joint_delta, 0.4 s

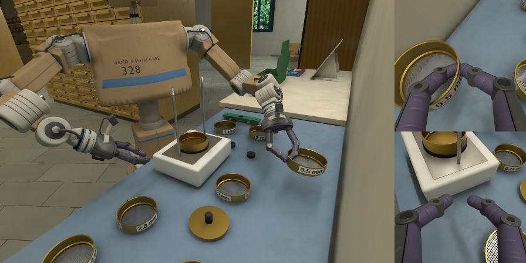R joints 65 38 -60 76 -69 25 121, 445 -131 122, -4 82 -58, 100 4 0, 18, tips 0 -18 146, 0 17 146. L joints 42 25 -23 74 -39 -29 127, 651 230 110, 78 -36 -52, -47 -88 -9, 0, tips 0 5 145, 0 -7 146. Torso joints 453. Base. Camera 1009 -209 461, -82 37 -44, 44 89 -6

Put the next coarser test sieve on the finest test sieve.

R500500500500500500500501i500500500 L499500500501501500499500t500475483i500538473 B505475545
